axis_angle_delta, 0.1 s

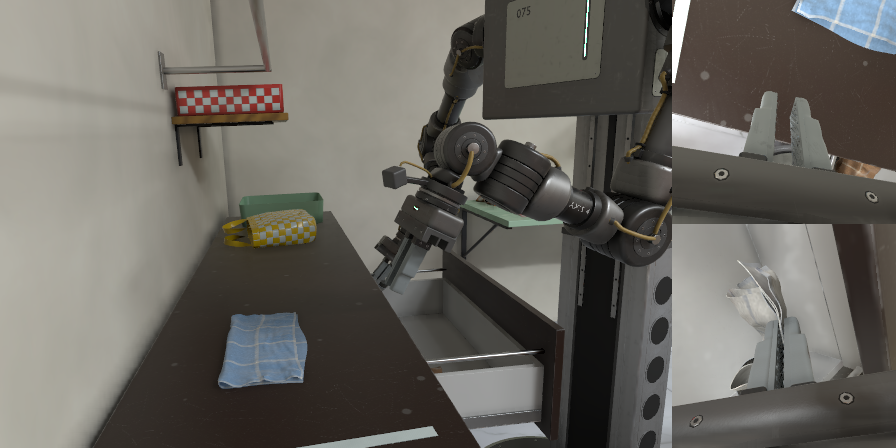R 282 -418 739, 65 -15 -74, 67 -35 66, 3. L 547 113 940, 44 -15 -88, -24 -97 4, 14. Base. Camera 896 662 1162, -42 -89 -20, -90 43 -4

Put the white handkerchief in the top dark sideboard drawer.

right position: 0.9 -0.5 -2.6; rotation: -0.44 -0.89 -0.10 3.3; gripper: 0.4
left position: 0.0 0.0 0.0
base: 0.0 0.0 0.0
